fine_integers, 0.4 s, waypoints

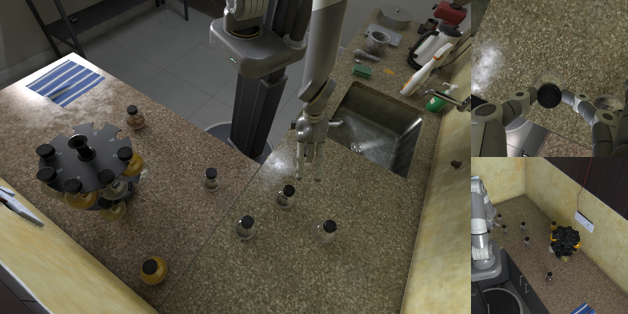R 88 472 132, -18 19 -97, 72 69 0, 33, tips 0 -30 175, 30 116 164, 0 26 177, -30 113 166. Camera 659 682 840, -39 -39 -83, -80 59 10
8803,47157,13201,-11309,-26657,-1534,3286,0,-2973,17515,3034,11573,16436,0,2644,17729,-3034,11337,16622

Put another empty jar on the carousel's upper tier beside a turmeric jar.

15598,42549,16154,-15530,-24721,-2057,1829,0,-1652,17105,3034,10376,17266,0,544,16984,-3034,10489,17247
